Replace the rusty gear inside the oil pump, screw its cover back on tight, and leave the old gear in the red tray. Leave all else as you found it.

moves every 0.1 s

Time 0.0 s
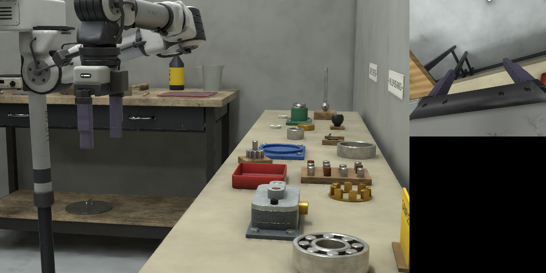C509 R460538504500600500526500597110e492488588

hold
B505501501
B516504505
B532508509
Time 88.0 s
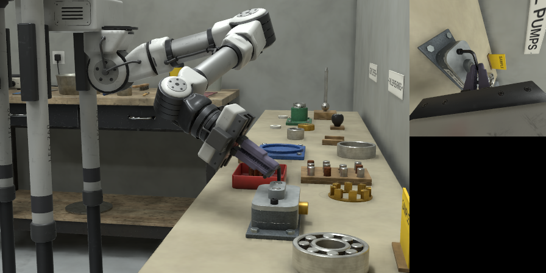C509 R535551505578551463546414478005e532488600

R501484498501498500500
R502479493501495501500e495488493
R504484480501485504500e490496468
R507494466502475506500
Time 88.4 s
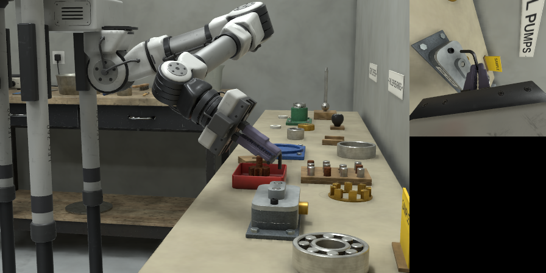C509 R536544502580553471550415481005e530485595

R507501455502469508500
R506503454501468509500
R504502458500470508500
R504502462499473507500
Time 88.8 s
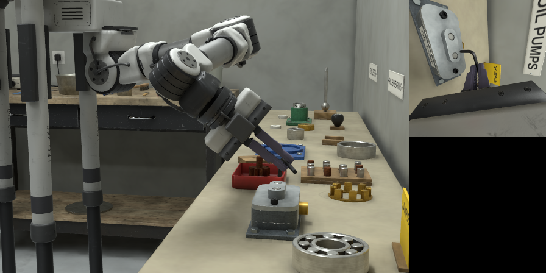C509 R538545487578562503562422501005e518495567

R503505470499478505500e462516452
R502509480499485504500
R501509489499492502500
hold
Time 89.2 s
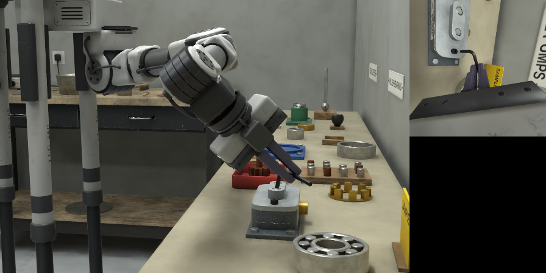C509 R539547476569568524565427520005e506501552

hold
hold
hold
R500501500
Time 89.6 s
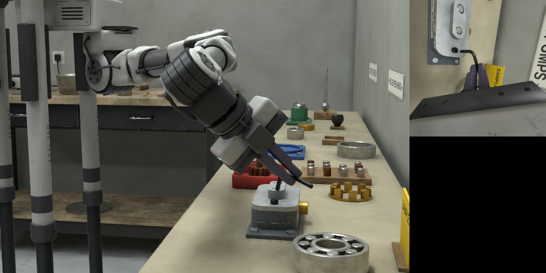C509 R539548476570568524565427521005e506501552

R496505501499503499500
R492509502498505499500
R495509501
R500507500500502500500
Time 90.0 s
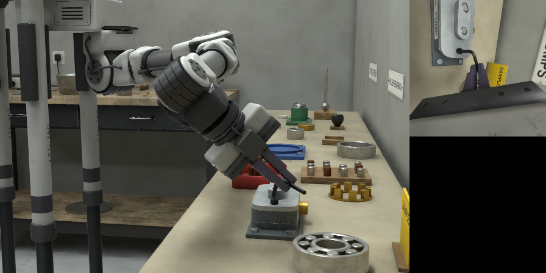C509 R537551476571568519565426519005e509502554

R502505499
R502504500
hold
hold
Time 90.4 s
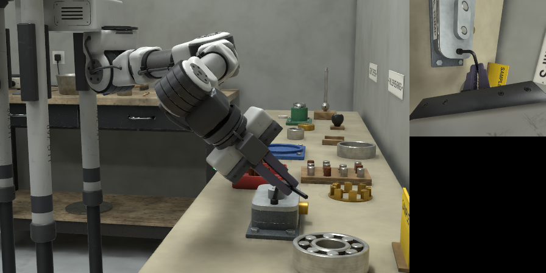C509 R538552476571567519565426518005e509502554

hold
R500501499500500497500
R500501499501500493500
R499501499502500491500
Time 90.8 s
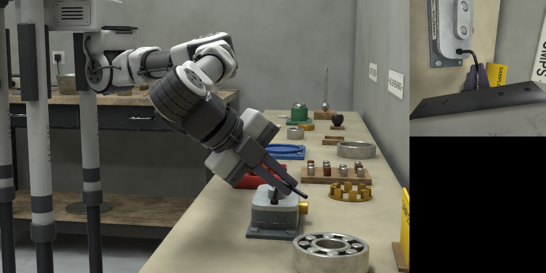C509 R538552476575563520560422517005e508503553

R499501499502500490500
R498502499502500490500
R497502499502501491500
R496503499501505494500
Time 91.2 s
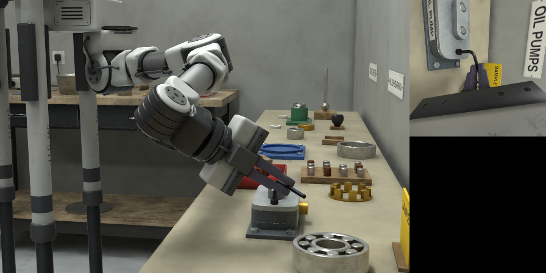C509 R537551476583551521550414513005e505504550

R495504499500510498500e509493509
R494504499499513500500e514490515
R495503500499513501500e515490516
R495501500500513501500e513491514
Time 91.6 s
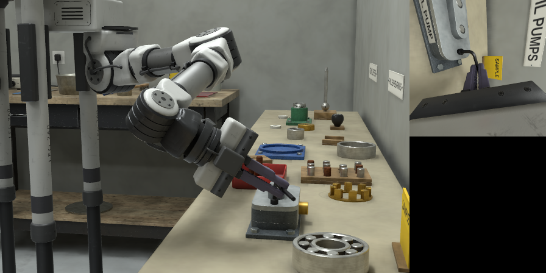C509 R535552475586550506550414505005e509501555

R495500500500513501500
R494501500500514500500
R495501500500513501500
R496501501501509501500
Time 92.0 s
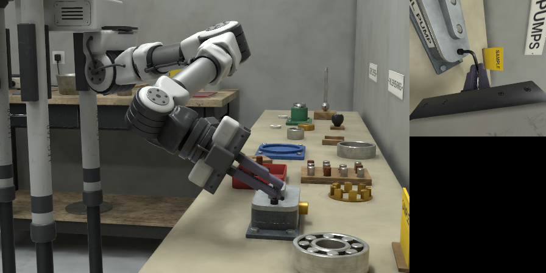C509 R533552475586551490550414496005e514497561

hold
hold
hold
R497501501501507500500
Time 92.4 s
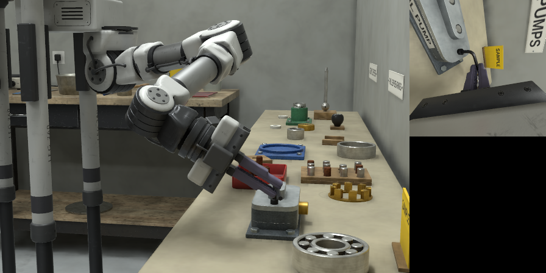C509 R533552475585551488550414495005e515497562

R494501501501515500500
R493501502501519500500e514488523
R493501502501518501500e513488523
R495501502501512501500
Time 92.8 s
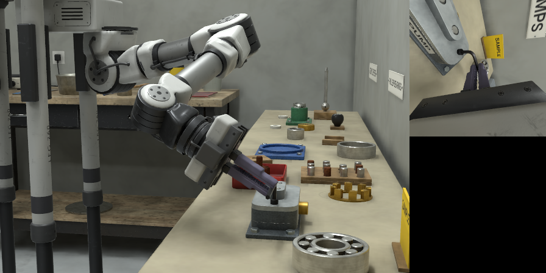C509 R531552475580550468548414484006e520493570

hold
R498501501502502500500
hold
hold
R501501500502494500500
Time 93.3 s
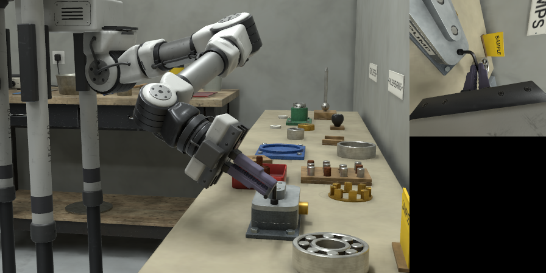C509 R530552475580550467548414483006e521493572

R503501500502488500500
R502499500502490500500
R501497501
R500494501500499500500
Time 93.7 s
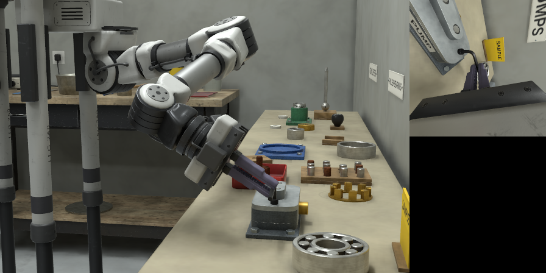C509 R531552475583551476549414487005e519494567

R500490501
R500487501
R500484500
R500485500e498490501
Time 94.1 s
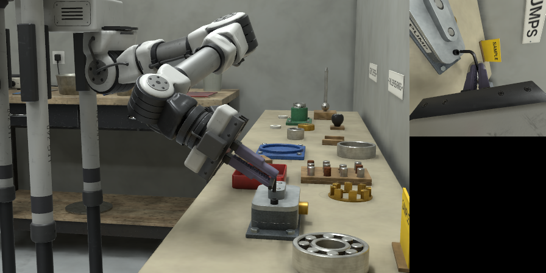C509 R531547475583551477549414487005e519492568

R500486500
R500491500
hold
R500500500
hold
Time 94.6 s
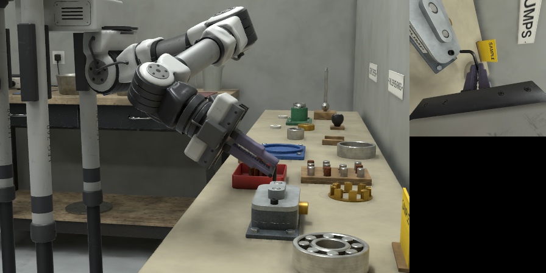C509 R531544475583551477549414487005e518490568

hold
R500493500
R500485500
R502473501500501499500
R506466504500502498500
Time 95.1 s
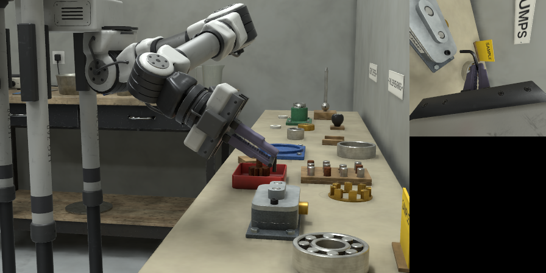C509 R531538475583551477549414487005e518487570

R515467511500505496500e511487525
R524473520501509493500e520493539
R535476533502513489500e528500556
R541474543504516485500e530505570
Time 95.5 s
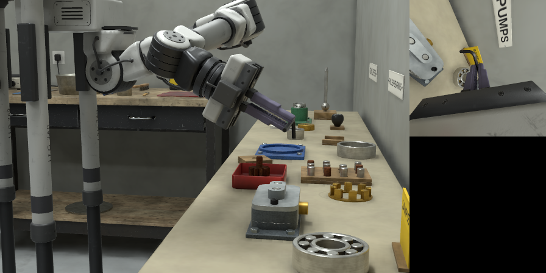C509 R540526483584544468539410480005e525484584

R543473553507516482500e527507582
R541472558509515479500e518504587
R538472562511514478500e508502589
R536474564513513478500e497498590
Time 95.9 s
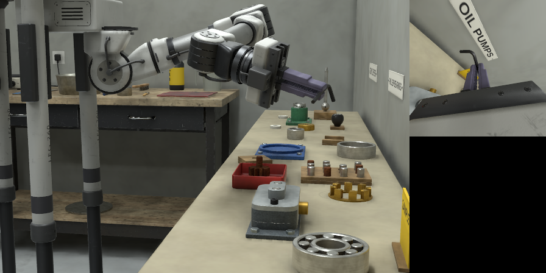C509 R557515505585525453508407463005e533485618

R535476566516512478500e488499591
R533479567517511477500e479503590
R532482569519510477500e469501586
R531485570520509477500e459496582
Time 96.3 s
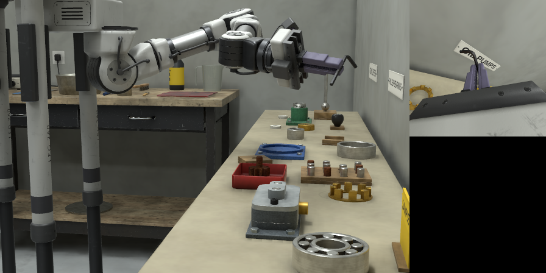C509 R570506532582511444473422444005e526485655

R530488571522508478500e453498574
R529493572524508478500e448496565
R529497572526507479500
R529501573527507479500
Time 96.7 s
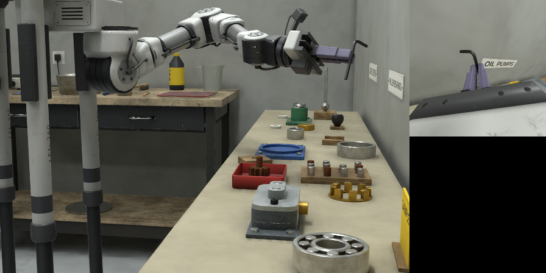C509 R583503562578506438446456428005e505482682

R529506573528507481500
R529510573529506482500
R529514573530506484500
R528517573531505486500
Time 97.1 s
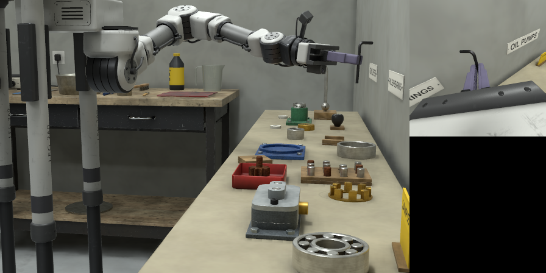C509 R593505588575511435435497424005e488481694

R527521574532505488500
R525523573532505489500
R524526574532506491500
R522528575532506493500
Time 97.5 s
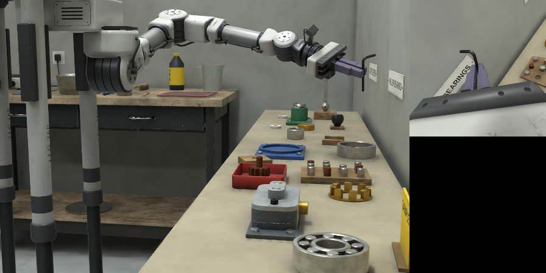C509 R605515622573530438432544441005e482484698

R519530576532505496500
R515531577532505498500
R511531578532506500500
R506531579531506502500
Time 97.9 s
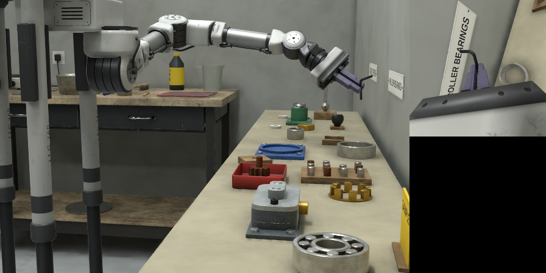C509 R611528653570552451431567473005e481488699

R501531579530506505500e505495496
R495531579530505507500
R488528577529505509500
R483526573526505510500
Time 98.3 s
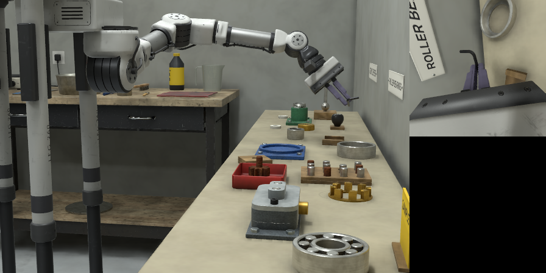C509 R609540685561574472424565507005e483486698

R481523560520504511500
R483522545515503509500
R488527527510502506500
R493533514505501503500
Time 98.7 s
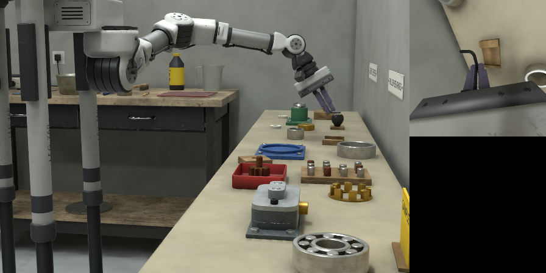C509 R602550705550586488418551525005e484487698

R498530504
R499522500500500501500e503506500
R500510499
R500504500
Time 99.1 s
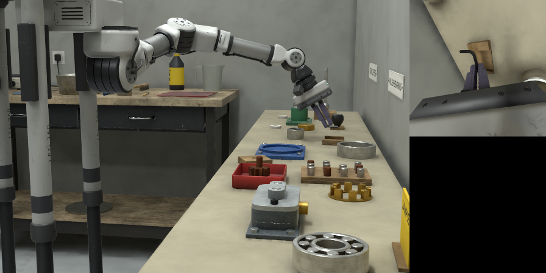C509 R602560706548587489417549526005e486490698

hold
hold
hold
R501508500500500499500
R502517501
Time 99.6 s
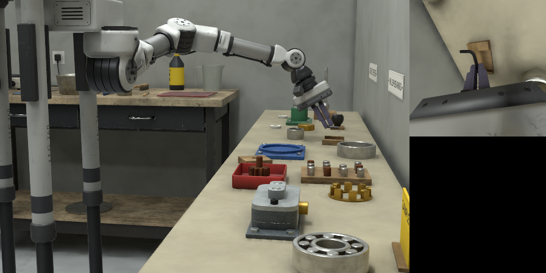C509 R602561707549587489417550526005e486491698

R502521502
R502516502501499499500
R501512500
R500509499
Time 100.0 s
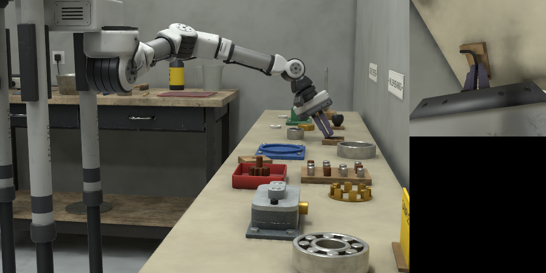C509 R602568707550586490418551525005e487494699

R500506500
hold
R499503500499500501500
hold
hold
